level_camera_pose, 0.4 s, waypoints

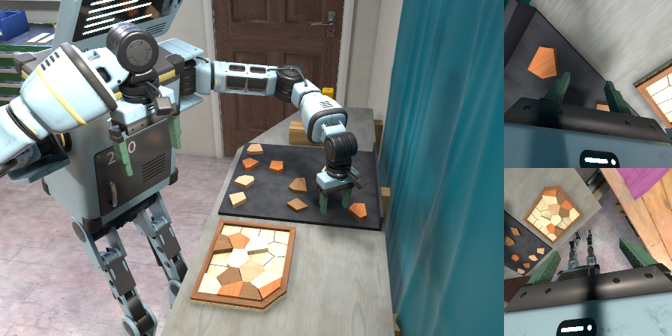R -202 430 702, 0 100 0, -63 0 -78, 110. L 223 808 1004, 0 100 1, -92 0 -38, 65. Base. Camera 877, -1 55 83, 100 3 0
R450608425500600500437500422110 L556702501500600501408500462065 B500500500

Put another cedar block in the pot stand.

R449607425 L576707510501600500400501509064
